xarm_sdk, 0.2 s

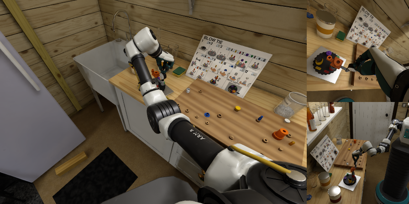R 611 -294 1125, 2 -1 -100, 20 -98 1, 0, tips 14 44 124, 23 50 125, 6 51 125, -10 40 62, -21 40 56. Base. Head -21 48. Camera 63 -29 1549, 62 -24 -74, -36 -93 0
arm.set_servo_cartesian([610.5, -294.2, 1124.6, 179.4, -0.9, 11.6])
arm.set_gripper_position(0)
arm.move_thumb(14.1, 43.8, 124.1)
arm.move_index(23.0, 50.1, 125.2)
arm.move_middle(5.7, 51.4, 124.7)
arm.move_ring(-9.9, 40.1, 61.9)
arm.move_little(-21.0, 39.8, 56.2)
base.move(0.0, 0.0, 0.0)
head.move(-21.0, 48.1)

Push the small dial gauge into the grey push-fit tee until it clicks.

arm.set_servo_cartesian([608.9, -293.6, 1103.8, 179.9, -0.1, 11.7])
arm.move_thumb(16.1, 50.4, 121.8)
arm.move_index(22.3, 47.0, 124.2)
arm.move_middle(6.0, 48.4, 123.3)
arm.move_ring(-9.9, 41.1, 60.9)
arm.move_little(-21.1, 39.5, 54.8)
